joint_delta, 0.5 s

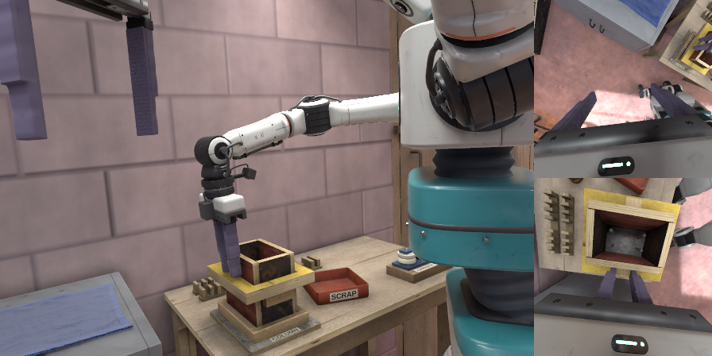R joints 89 0 -104 63 -84 82 9, 498 14 146, -5 -6 -100, -81 59 0, 29. L joints -19 127 33 89 125 -98 18, 415 405 450, 0 0 -100, 0 -100 0, 128. Torso joints 389. Base. Camera 127 675 431, 38 -92 -12, -92 -37 -6

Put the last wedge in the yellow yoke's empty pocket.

R500498501498500501499517 B500500500
